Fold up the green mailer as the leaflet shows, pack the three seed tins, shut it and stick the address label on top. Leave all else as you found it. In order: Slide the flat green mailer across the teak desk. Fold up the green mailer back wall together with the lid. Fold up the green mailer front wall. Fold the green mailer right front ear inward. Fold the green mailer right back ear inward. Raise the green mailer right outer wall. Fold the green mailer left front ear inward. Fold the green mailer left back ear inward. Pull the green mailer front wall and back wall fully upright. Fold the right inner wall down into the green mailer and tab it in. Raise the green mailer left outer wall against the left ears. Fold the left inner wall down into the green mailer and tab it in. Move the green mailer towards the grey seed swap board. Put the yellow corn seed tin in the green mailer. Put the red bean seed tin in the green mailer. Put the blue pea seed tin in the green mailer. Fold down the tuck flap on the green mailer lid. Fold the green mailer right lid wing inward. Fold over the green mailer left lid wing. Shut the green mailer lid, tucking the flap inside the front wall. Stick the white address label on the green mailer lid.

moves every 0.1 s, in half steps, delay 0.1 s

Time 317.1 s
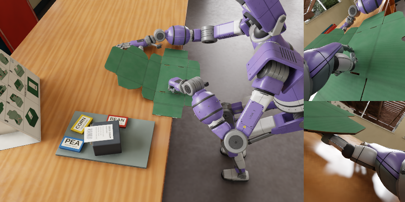C547 R476754579456587479412454491096t623526540i527643597m504653602r482645597e592721593 L538746497491598516551519416000t533422595i529383618m505460564r490462559e594732414

R512466473500484496500 L508524503496488498500i500510505
R517460467500480496500t500501496 L510524503496486500500i500511505
R521462464500478494500 L510524503496484500500i499512505
R529468466500478494500t500500496 L510524505496484498500i499514505
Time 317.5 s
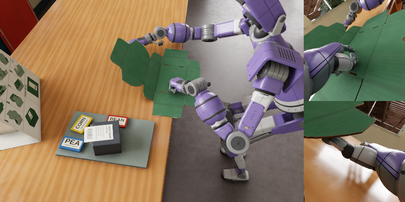C547 R479748575459588475413455483096t622529540i527643597m504653602r482645597e593720595 L539747498486597518557523421000t533422595i530384619m505460564r490462559e598734414

R536472467502480496500t501500496 L510524505496486498500i499515506
R544480476504486498500t501500496 L510524503496486498500i499516506
R551484488506494498500 L510524503496486498500i500516506
R554488494506496498500t501497494 L510524505496486498500i499518506
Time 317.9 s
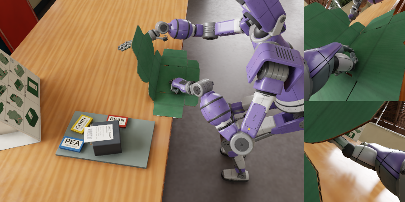C547 R487742568466589471415457470096t622533536i527643597m504653602r482645597e596719600 L541747499481596521565528429000t533422595i529385619m505460564r490462559e604737415

R554488496508498499500 L510524503498484498500i499519506
R556490498510500503500t501496498 L512526503498484498500i499519506
R556494496508498503500t500495501 L510524503496486498500i499520506
R552502494506498504500t500493505 L508522501494492496500i498521506
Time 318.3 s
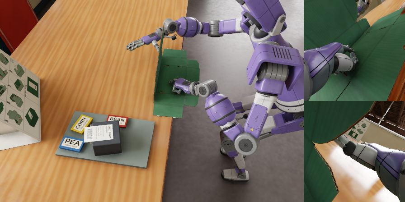C547 R500739567466591477415459467096t623533533i527643597m504653602r482645597e608720608 L542748500474594523572535440000t533421594i529386620m505460564r490462559e612742419

R544508497506498504500t499493508e538498523 Li498521506
R538514497508498503500t499495509 Lt500501501i498522506
R534518497506500504500t500496506 Li498521506
R534524497506500504500t501498498 Lt500502501i498522506
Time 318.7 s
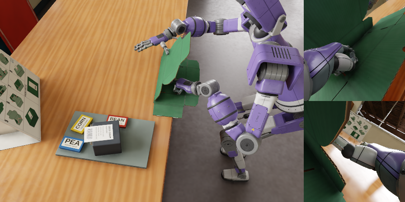C547 R509740566464591481416459465096t622530539i527643597m504653602r482645597e614720611 L543748501473594523573535442000t533421594i529386620m505460564r490462559e613743420

R530524498t501498495
R516516499t501497494 Li498523506
R504506498502498502500t501498495 Li498523506
Rt501499496 L504522498i498524506
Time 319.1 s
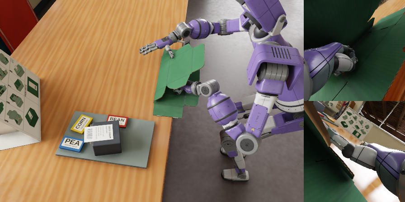C547 R515744566463591483416459464096t622532536i527643597m504653602r482645597e620721613 L543748501473594523573535442000t532422594i529387620m505460564r490462559e613743420

Rt501499496
Rt500499497 Lt501502502i497525506
Rt500496500
Rt500494505 Li497526506
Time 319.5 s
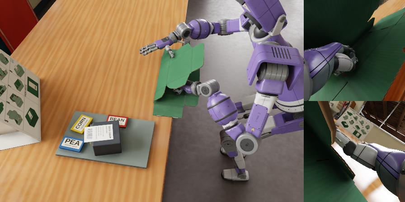C547 R515744565463591483416459463096t623533530i527643597m504653602r482645597e619721613 L543748501473593523573536442000t533422594i529388620m505460564r490462559e613743420

Rt500495508 Li497526505
Li497527505
hold
R500504502t500498503 Lt500501502i497527506
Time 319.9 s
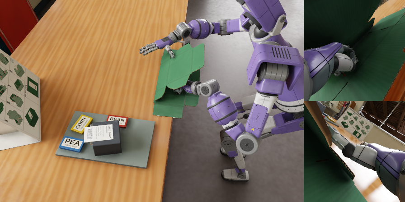C547 R515744565463591483416459463096t622531534i527643597m504653602r482645597e619721613 L542748501473593523573536442000t533422594i529389620m505460564r490462559e612743420

Rt500498500
Rt501499496
R496500500t501499496 Li497528506
R480488502498500500500t501499496
R460474503494500498500t500497499
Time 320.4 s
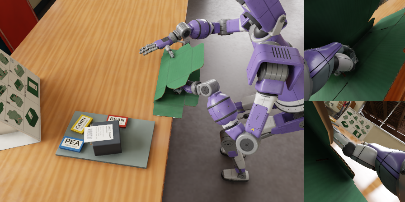C547 R515744566463591483416460463096t623532531i527643597m504653602r482645597e619721613 L543748501473593523573536442000t533422595i529389621m505460564r490462559e612743420

R448474504492500497500t500495504 Lt500500501i497529506
R444480504492500497500t500493509
R446492504492500497500t499495511
R442500503492500499500t499497509 Lt500500499
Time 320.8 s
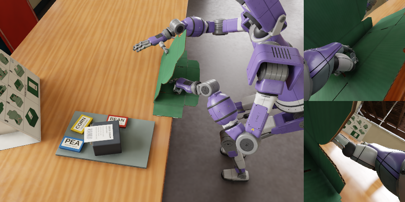C547 R503739567466591477415460466096t623528536i527643597m504653602r482645597e607719609 L543748501472593523573536442000t533422596i529389621m505460564r490462559e612743420

R444508502492500499500t499499504 Li497530506
R444512504492500501500t500503497
R444514504492500503500t501499495
R450512504494502502500t501497498
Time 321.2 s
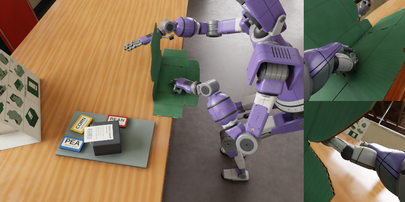C547 R491741567467590471415459468096t622528540i527643597m504653602r482645597e597718602 L542748501472593523573536442000t533422595i529389621m505460564r490462559e613743420

R468508503t501497503 Li497530506
Rt500499505
R498502502500500500500 Li497531506
hold
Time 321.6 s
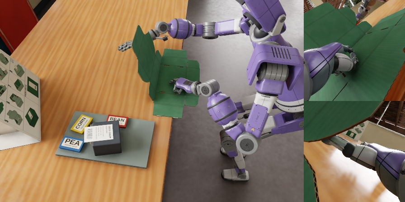C547 R485742568466589470415457470096t623525542i527643597m504653602r482645597e594718599 L542748501472593523573536442000t533422595i529389621m505460564r490462559e613743420

hold
Li497531505
hold
R500500504 L498512500
R501500514 L487490509i497531505
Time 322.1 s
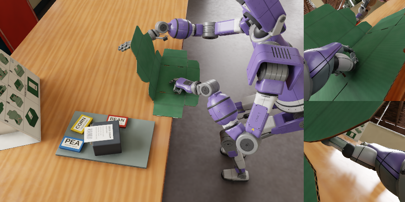C547 R485742568466589470415457470096t623525543i527643597m504653602r482645597e594718599 L542748501472593523573536442000t533422595i529390621m505460564r490462559e612743421

R502500522 L483474511491504493500
R504500524 L484470505489512493500i497524502
R504500524 L486474499489522493500i498512500
R504502524 L482480497489530493500i500492500
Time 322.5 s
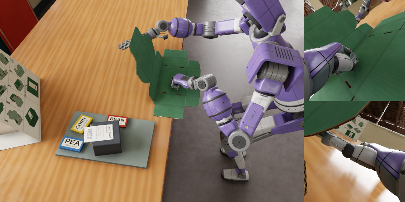C547 R486742572466589470415457470096t623525543i527643597m504653602r482645597e595717600 L539743503476595520572531438000t533423596i526417626m505460564r490462559e603742423

R504502524 L478488498487534493500i502480498
R504500524 L476490498487536493500i502480497
R502500524 L476490498487534493500i502486497
R504502524 L478490498490534495500i501490497
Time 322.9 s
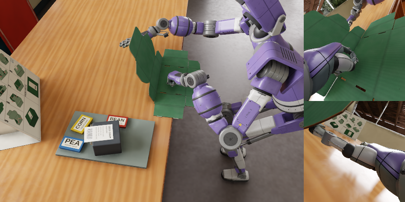C547 R487742577466589470415457470096t623525543i527643597m504653602r482645597e596717601 L535740502485598516555521419000t533423595i528400625m505460564r490462559e590734420

R504502524 L478490498490536495500
R504500524 L478490498489536493500
R502500524 L476490500487536493500
R502500524 L476492500488536495500
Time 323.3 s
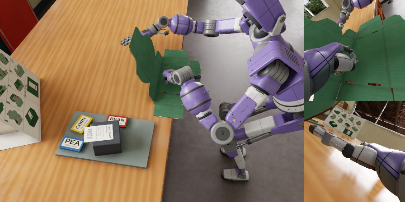C547 R488742582466589469415457470096t623525543i527643597m504653602r482645597e597716603 L531737502493599510532512406000t533422595i529391622m505460564r490462559e579726422

R504500522 L478500498490534495500
R504500524 L480508498490532495500
R504500524 L486516499492524495500
R504500522 L494524500
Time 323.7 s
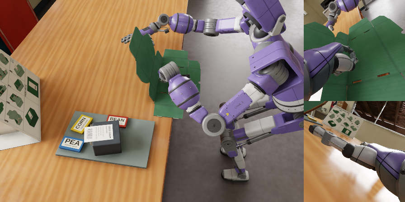C547 R488742587466589470415458470096t623525543i527643597m504653602r482645597e597715603 L526737501499600502506502400000t533422595i529391622m505460564r490462559e570721427

R504500524 L500528498498502500500
R504500524 L500526496
R504500524 L500524494
R502502524 L500528494
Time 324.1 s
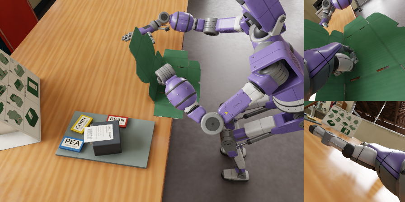C547 R489742592466589470415457470096t623525543i527643597m504653602r482645597e597715604 L525742501500600501501501400000t533422595i529390621m505460564r490462559e570721428

R501502518 L502530496
R499502508 L502528498
Li499506502
hold
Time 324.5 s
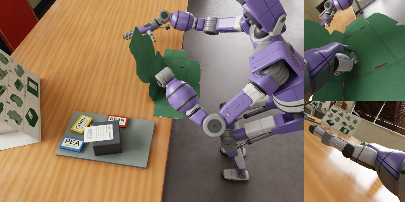C547 R490742596466589470415457469096t623525543i527643597m504653602r482645597e597714605 L525743500500600505502505400000t533422595i530385619m505460564r490462559e572722427

Li498507503
L502522502i498509504
Li498510504
R496504502 Li498508503
Li498509504
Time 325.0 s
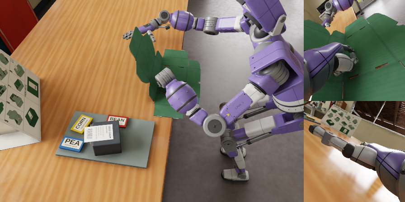C547 R490742596466589470415457470096t623525543i527643597m504653602r482645597e597714605 L525743500500600506502506400000t533422595i530386619m505460564r490462559e572723427

hold
Li497509504
Li497511504
Li497512505
Rt498511506 Li497513505
Rt489533516 Li497514505
Rt468556524
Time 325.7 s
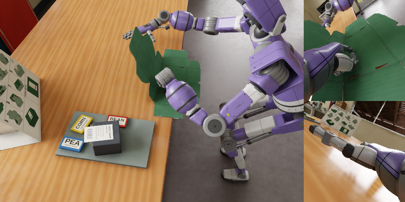C547 R490742596466589470415457470096t622531547i527643597m504653602r482645597e597714604 L525743500500600506501506400000t533422595i529387620m505460564r490462559e572723427

Rt441564524
Li497514505
Li497515505
Rt487506501
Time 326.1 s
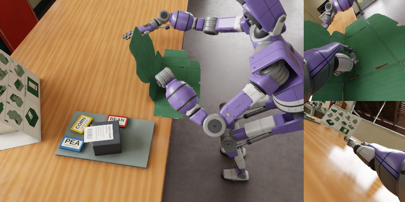C547 R490742596466589470415457470035t567599574i527643597m504653602r482645597e597714604 L525743500500600506501506400000t533422595i529387620m505460564r490462559e572723427

Rt491504500
R506502500500498502500t494502501 Li497515505
R543502487497488510500t496502500e548520522 Li497516505
R582502473493478519500e585538533
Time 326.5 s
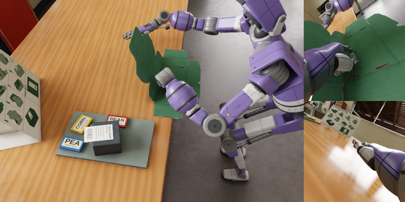C547 R491742596465588469416456468030t556603575i527643597m504653602r482645597e601716606 L525743500500600506501506400000t533422595i529387621m505460564r490462559e572722427

R602502468492474521500e599544530
R604502466490472521500e594540519 Li497517505
R602502466490470523500t501500500e589536509
R602502466492472523500
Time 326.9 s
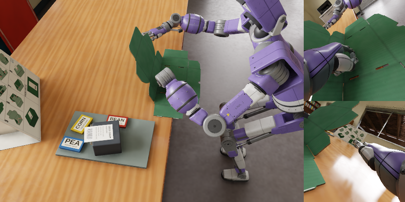C547 R513742588458580457432441457029t555604574i527643597m504653602r482645597e622724611 L525743500500600506501506400000t533422595i529388621m505460564r490462559e572723427

R603502464492472521500t499500500 Li497518504
R601502462490470521500t497501500
R595508460491472517500t499500500 Li497519505
R593512457493474513500t499500500e565516487
